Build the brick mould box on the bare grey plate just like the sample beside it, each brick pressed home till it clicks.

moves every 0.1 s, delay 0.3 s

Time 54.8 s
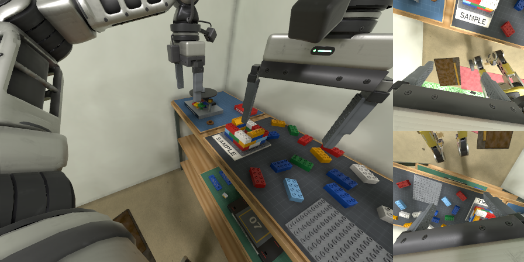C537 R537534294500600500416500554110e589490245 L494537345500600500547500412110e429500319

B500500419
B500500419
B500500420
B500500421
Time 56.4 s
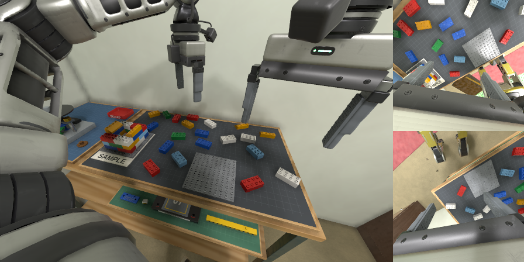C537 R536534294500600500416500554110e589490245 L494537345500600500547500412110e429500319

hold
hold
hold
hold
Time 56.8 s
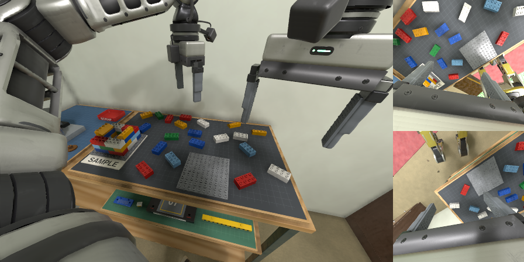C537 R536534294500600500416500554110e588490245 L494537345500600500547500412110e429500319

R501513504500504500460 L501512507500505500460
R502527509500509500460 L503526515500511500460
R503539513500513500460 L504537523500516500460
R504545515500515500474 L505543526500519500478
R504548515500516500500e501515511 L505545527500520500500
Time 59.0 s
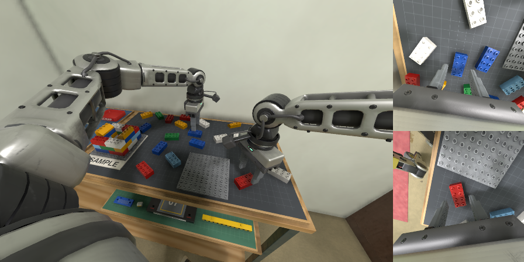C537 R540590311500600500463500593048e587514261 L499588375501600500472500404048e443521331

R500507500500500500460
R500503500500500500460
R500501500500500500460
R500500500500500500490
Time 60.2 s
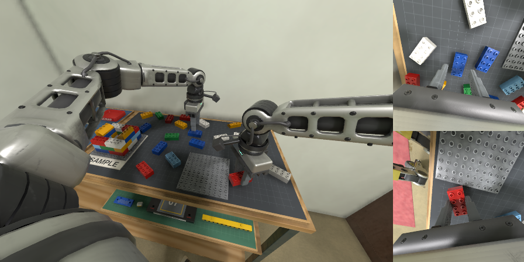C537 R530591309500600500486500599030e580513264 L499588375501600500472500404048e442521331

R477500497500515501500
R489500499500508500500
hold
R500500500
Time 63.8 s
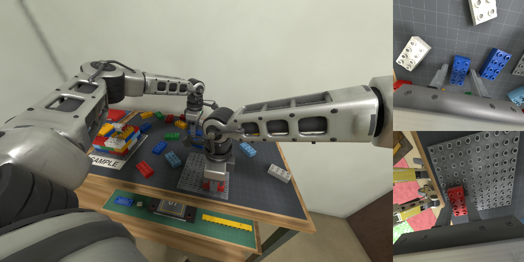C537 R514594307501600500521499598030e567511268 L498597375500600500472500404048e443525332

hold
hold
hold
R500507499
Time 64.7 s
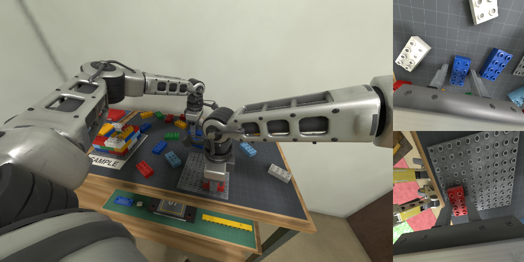C537 R514593307502600501521499598030e567511268 L498597375500600500472500404048e443525332

R501505500
R501507500
R500512499
R501516499
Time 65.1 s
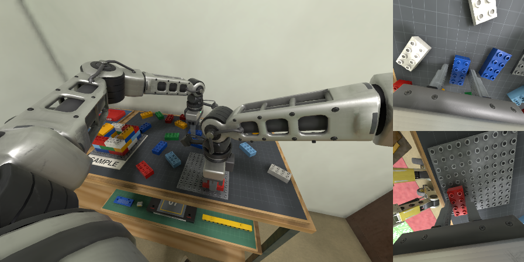C537 R514594307503600502522498598030e567511268 L498597375500600500472500404048e443525332

R501517499
hold
hold
hold
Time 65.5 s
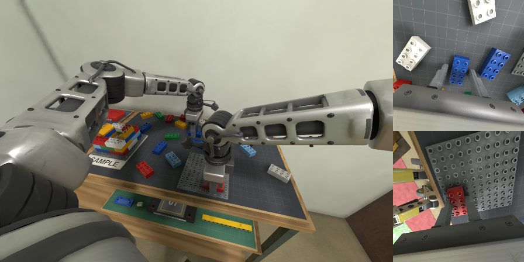C537 R514596307502600502522497598030e567512269 L498597375500600500472500404048e443525332

R500507499
R500501500500499500513e497497500 L501501501500501500460
R500500500 L500500501500501500460
L500499500500500500469
hold
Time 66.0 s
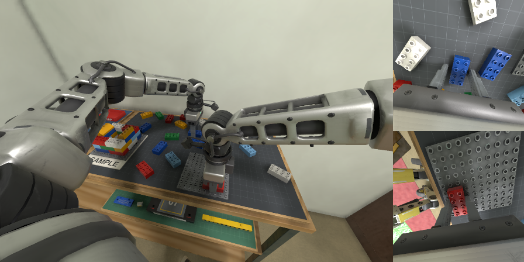C537 R514595307502600502522498598039e567511268 L498597375500600500472500404031e443525332

R501497500
R503484501500501500500
R510473502500503502505
R528479506501507506500
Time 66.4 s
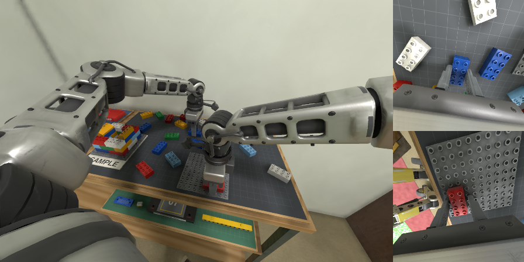C537 R514595307502600502521498598043e567511268 L498597375500600500472500404030e443525332

R547492510502512510500 L501498499
R556499511503514512500 L503487494
R557501511504514511500 L507476485500499500500
R556501511505514511500 L514480469
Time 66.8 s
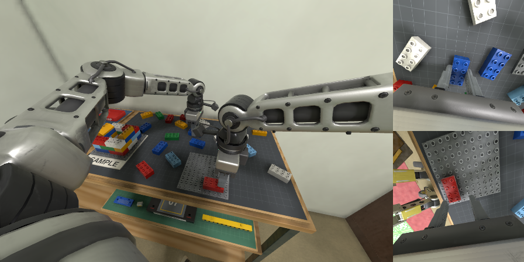C537 R526587309494600504532498595048e580508262 L498597375500600500471500404030e443525332

R556500512505514511500 L521490453500498500500e498486497
R557500513506514510500 L525496446500497500500
R554500512506513509500e527513474 L525499445
R544501510505510507500e519510479 L525500445499498500500
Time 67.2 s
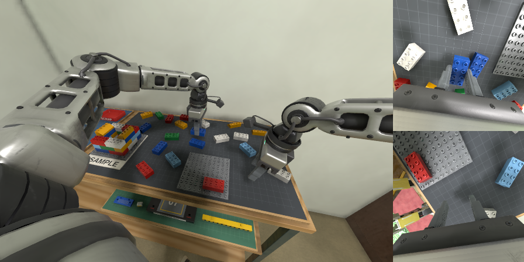C537 R551587315479597513552500586048e601513249 L504589362500600501473501404030e441520330

R531500507504507505500 L524500447499497500500
R516500503502504502500 L518500458
L513500471
R499500501500500500500 L507500485499499500500
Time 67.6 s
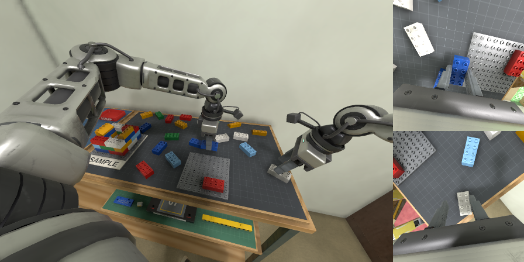C537 R570587319471592525564500577048e610518240 L515589338499600501477500403030e446516330

hold
hold
hold
hold
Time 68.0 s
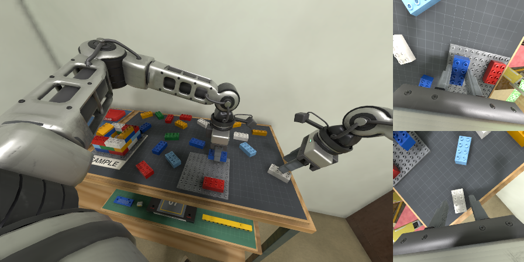C537 R572587320470592525565500576048e610518239 L519589330499600500478500402030e450515331

hold
L500500499
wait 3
R500510500500501500500 L500509500500500499500
R499519499500502500500 L500518500
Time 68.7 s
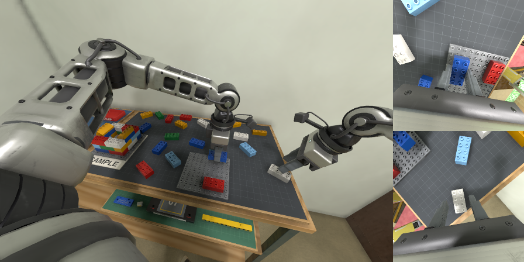C537 R571587320470592525565500576048e610518240 L519589330499600500478500402030e450515331

R499521499500502500500 L500517500
R500516500 L500511500
R500511500 L499512500
R500507500 L498515500
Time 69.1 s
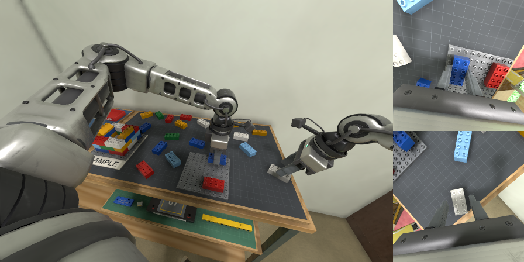C537 R571593319471592526567500574048e611521240 L519594330500600500478500402030e450517331

L498516499e501504501
R501502501
hold
hold
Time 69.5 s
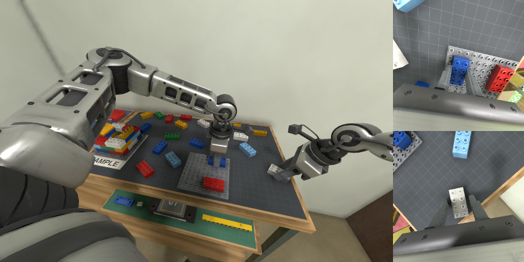C537 R571596320471592526567500574048e611523241 L519596331501600500478500402030e451518332

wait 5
L499506500
R500500502500500500460 L499501500499500500513
R500500501500500500460 L500500500
R500500500500500500466 L500500500500500500500
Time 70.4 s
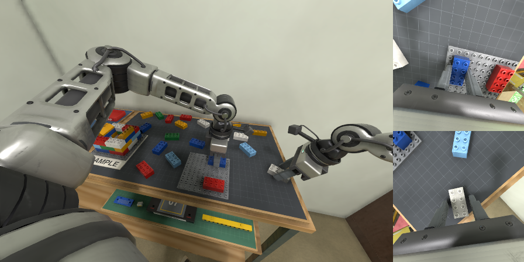C537 R571597320471592526567500574048e611523241 L519596331501600500478500402030e451518332

hold
L500497500
L497483502500499500500
R499498500500501500500 L491472506500496500505
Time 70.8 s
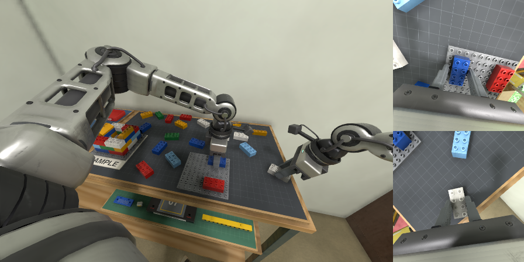C537 R571596320471592526567500574030e611523241 L519596330500600500478500402043e450518331

R496488500500503500500 L475478517500488500500
R490478500499506500500 L458491528500481500500
R473480501498515499500 L450499533500478500500e454505490
R457489501498525498500 L449501534500477500500e458507488
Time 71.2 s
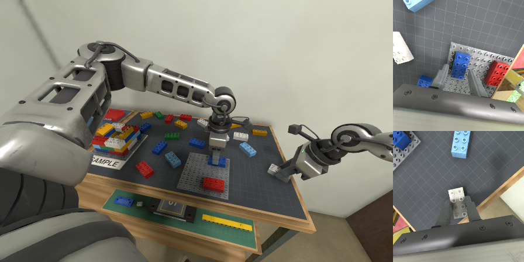C537 R571596320471592527568500573030e610521241 L516588332501600500483500401048e443515330

R450494501498529498500 L449501534500477500500e461508486
R449495500497530499500 L449501534500477501500
R450496499497531499500e447467527 L449500534500477501500
R451496499497531500500e442471524 L449501534500477501500
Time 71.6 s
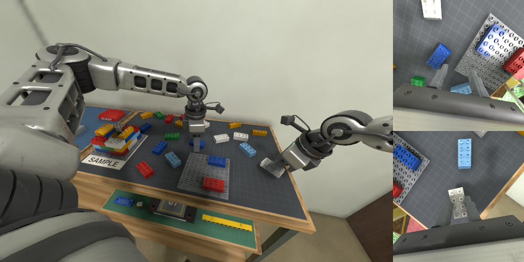C537 R557589320481593531585500552030e600508247 L494587346501600500517500401048e424518324

R451497498497530500500e442481521 L449501534500477500500
R453500498498529500500e447492518 L450501534500477500500e482514490
R463502499498523501500e463502515 L450500534501478501500
R475503499499515501500e480509512 L449501534501478501500
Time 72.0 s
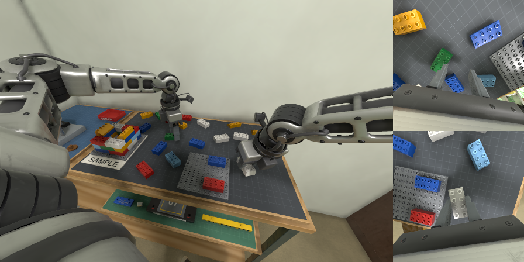C537 R535587319497595532600500509030e576496258 L471588361500600500550499413048e413523318

R487503499499508501500 L451500534500477501500
R496501500 L453500532500478501500
L462500526501483500500
L473500519501488500500
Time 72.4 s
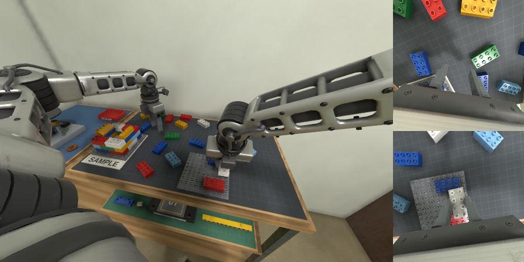C537 R521588318506596529598500480030e564498263 L449588376501600500577500436048e409526316

L487500510500494501500
hold
hold
L500500500
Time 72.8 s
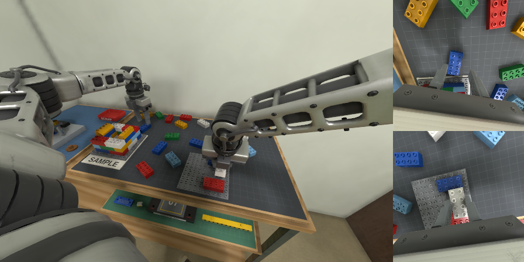C537 R521588318506596529598500479030e564498263 L433588386501600500590499456048e411527318

hold
hold
hold
hold
hold
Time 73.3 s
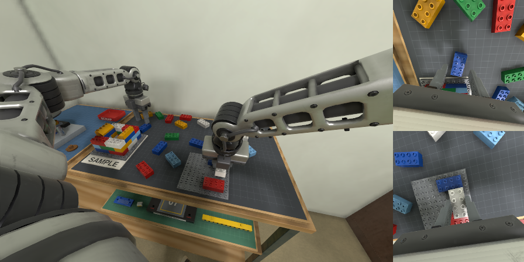C537 R521588318506596528598500479030e564498263 L433588386500600500590500456048e411527318

R500505499 L500509500
R500510498500501499500e502508504 L500518499
R500508500e504510504 L499520499
R501503502501500500500e505507502 L500517500
R501503501506500499500e504503501 L500512500
R500506499510500498500e501501501 L500507500
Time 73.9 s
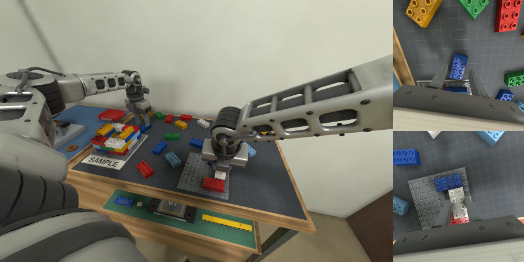C537 R521590318507596528598499478030e565501264 L433594386500600500590500456048e411528318

R499508499508500498500e501505502
R499510500e503510504
R500515499e505516506
R501518498e507519506
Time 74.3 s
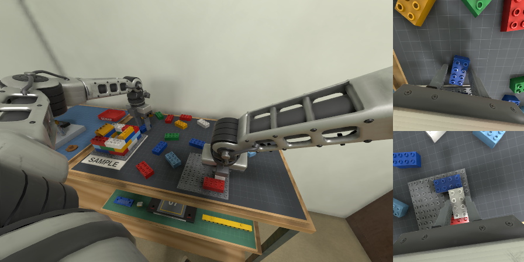C537 R521593318509592538598500478030e566502264 L433597386500600500590500456048e411529318

R501518498e505517505
hold
hold
hold
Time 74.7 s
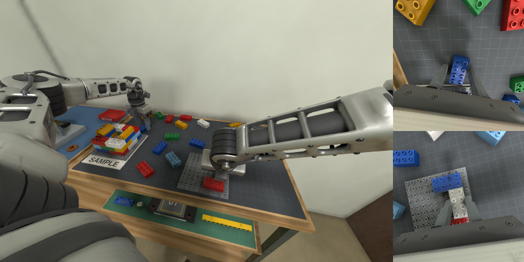C537 R521595319509591541598500478030e569507266 L433597386500600500590500456048e411529319

hold
hold
L501501502
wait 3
R500508499
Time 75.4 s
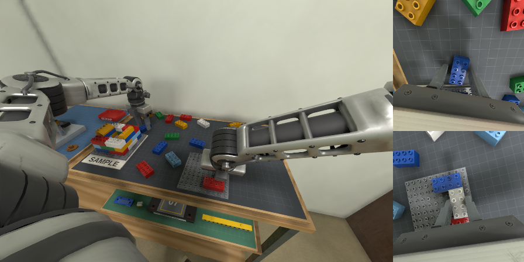C537 R521595319509591541598500478030e569507266 L433597386500600500590500456048e412529319

R500502499497500500513 L500501501500500500460
R500500499 L500500501500500500460
L500500500500499500463
hold
R501497500 L500497500
R502483498 L501483498500501500500
